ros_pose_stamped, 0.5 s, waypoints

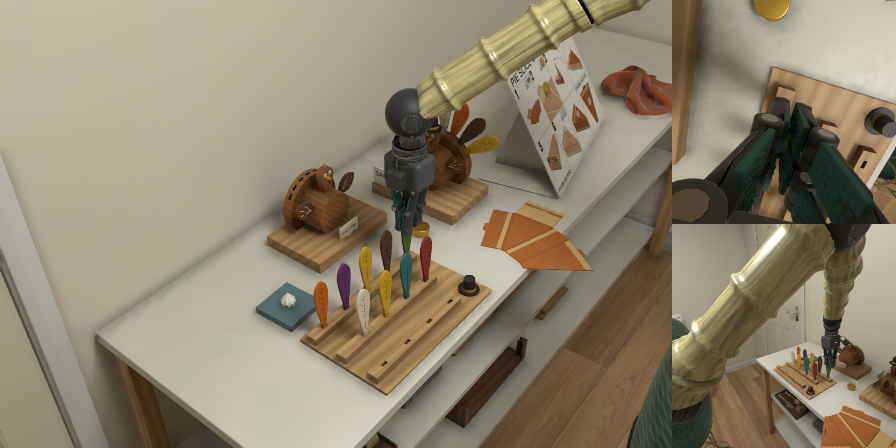R 689 -329 116, -1 0 -100, -98 18 1, 4. Base. Camera 201 707 966, 43 -68 -60, -86 -51 -4
pose: {position: {x: 0.6886, y: -0.3291, z: 0.1163}, orientation: {x: 0.639, y: -0.769, z: -0.004, w: 0.004}}
gripper: {position: 0.0042}
base: {forward: 0.0000, left: 0.0000, turn_left: 0.000}

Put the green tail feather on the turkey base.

pose: {position: {x: 0.7106, y: -0.3143, z: 0.2312}, orientation: {x: 0.638, y: -0.769, z: 0.023, w: 0.034}}
gripper: {position: 0.0004}
